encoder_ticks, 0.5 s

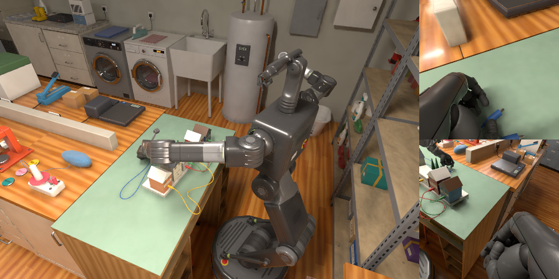R joints 132 98 -118 90 -57 84 154, 330 -475 1132, -21 36 -91, 87 50 0, 0, tips 21 44 80, 18 48 125, 6 44 74, -10 40 66, -23 39 60. L joints 85 36 -123 66 -95 16 -112, 626 223 884, 3 -48 -88, -96 -25 10, 11, tips 17 -28 106, 18 -66 108, 6 -43 74, -10 -40 66, -22 -39 60. Torso joints 382. Base. Camera -291 849 1865, 48 -61 -63, -78 -63 2
3547,3163,704,3072,1405,3004,3796,0,21,44,80,18,48,125,6,44,74,-10,40,66,-23,39,60,3013,2458,648,2802,968,2231,773,11,17,-28,106,18,-66,108,6,-43,74,-10,-40,66,-22,-39,60,382,0,0,2048

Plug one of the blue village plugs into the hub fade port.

3547,3163,703,3073,1405,3003,3795,0,21,44,81,17,48,124,6,44,75,-10,40,67,-22,39,60,2958,2438,686,2752,928,2224,789,11,17,-28,106,18,-66,108,6,-44,75,-10,-40,66,-21,-39,60,383,0,0,2048
